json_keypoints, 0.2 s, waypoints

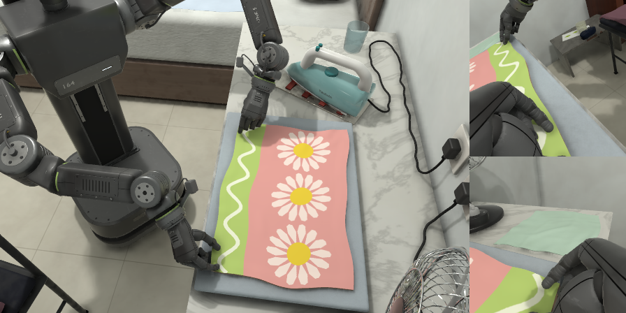R 765 -20 793, 45 55 -70, 78 -63 0, 17, tips 13 18 104, 13 60 106, 5 36 63, -8 34 56, -18 33 50. L 501 263 794, -20 -17 -97, -64 77 0, 17, tips 13 -18 104, 13 -60 106, 5 -36 63, -8 -34 56, -18 -33 50. Camera 1042 -182 1555, -48 37 -79, 61 79 0
{"right": {"points": [711.5, -86.5, 877.8, 750.6, -8.6, 793.2, 779.5, -32.0, 793.2], "thumb": [13.0, 18.3, 104.4], "index": [13.0, 59.9, 105.5], "middle": [5.1, 36.3, 62.8], "ring": [-8.5, 33.6, 55.6], "little": [-18.0, 32.7, 50.2]}, "left": {"points": [524.9, 283.0, 910.1, 489.3, 277.1, 794.2, 513.1, 248.4, 794.3], "thumb": [12.7, -18.2, 104.4], "index": [12.8, -60.2, 105.6], "middle": [5.0, -36.1, 62.7], "ring": [-8.3, -33.7, 55.5], "little": [-18.1, -32.7, 50.1]}}

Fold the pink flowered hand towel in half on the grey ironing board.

{"right": {"points": [710.6, -86.6, 873.5, 749.5, -8.7, 788.8, 778.5, -32.2, 788.8], "thumb": [12.8, 18.3, 104.4], "index": [12.8, 60.1, 105.5], "ring": [-8.5, 33.7, 56.0], "little": [-17.4, 32.7, 50.7]}, "left": {"points": [524.9, 283.1, 905.7, 488.9, 277.5, 789.9, 512.7, 248.7, 789.9], "thumb": [12.8, -18.3, 104.4], "index": [12.6, -60.5, 105.6], "middle": [4.9, -36.1, 62.8], "ring": [-8.4, -33.2, 55.6], "little": [-18.5, -32.7, 50.2]}}
